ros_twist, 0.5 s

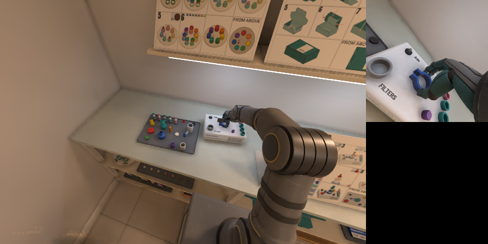R 564 98 84, 0 0 -100, 98 18 0, 38, tips 9 16 104, 22 66 106, 7 67 106. Base. Head 17 49. Camera 16 182 662, 63 19 -75, 29 -96 0

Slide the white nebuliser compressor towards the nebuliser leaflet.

twist: {linear: {x: 0.000, y: -0.002, z: 0.045}, angular: {x: 0.00, y: 0.00, z: 0.02}}
gripper: {position: 0.045}
thumb: {thumb_x: -0.013, thumb_y: -0.047, thumb_z: 0.008}
index: {index_x: 0.007, index_y: 0.037, index_z: 0.004}
middle: {middle_x: 0.003, middle_y: 0.036, middle_z: 0.006}
cmd_vel: {linear: {x: 0.000, y: 0.000}, angular: {z: 0.000}}
head: {pan: 0.00, tilt: 0.00}
